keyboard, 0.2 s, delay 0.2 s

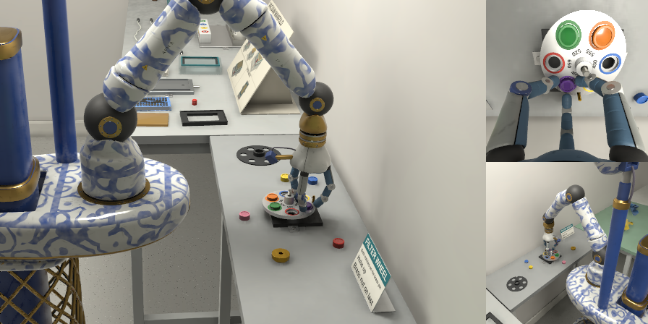R 177 773 1380, 0 100 0, 39 0 92, 30, tips 0 -22 146, 20 11 146, -21 12 146. Base. Camera 817, 2 44 90, 100 -4 0

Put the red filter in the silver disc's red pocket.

> d7 r10 s12 thumb 0 -2 0 index 1 1 0
